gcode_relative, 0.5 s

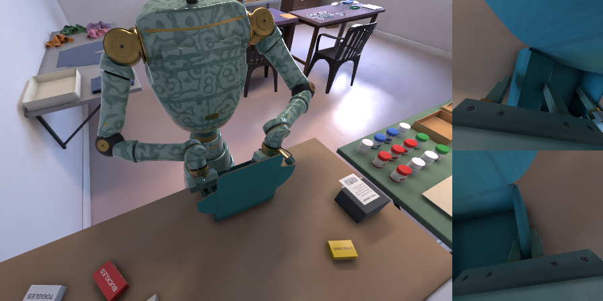R 420 -125 22, 52 2 -85, 1 -100 -1, 12. L 425 94 61, 20 -27 -94, 3 -96 28, 68. Base. Camera 811 -208 723, -64 26 -72, 39 92 -2

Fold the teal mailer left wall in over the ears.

T1 G91 G1 X0.0 Y0.0 Z0.0 A0.0 B0.0 C0.0 S11.9
T2 G91 G1 X-2.9 Y14.4 Z-22.8 A14.4 B-15.0 C0.1 S68.1
